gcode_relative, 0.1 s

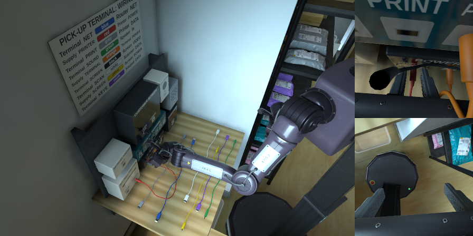R 263 -20 110, 2 -17 -99, 35 -92 16, 110. L 475 601 59, 47 32 -82, 57 -82 0, 25. Base. Camera -182 835 1110, 59 -35 -73, -51 -86 0

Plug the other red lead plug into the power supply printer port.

T2 G91 G1 X-0.2 Y0.2 Z-0.3 A0.0 B0.0 C0.0 S28.6
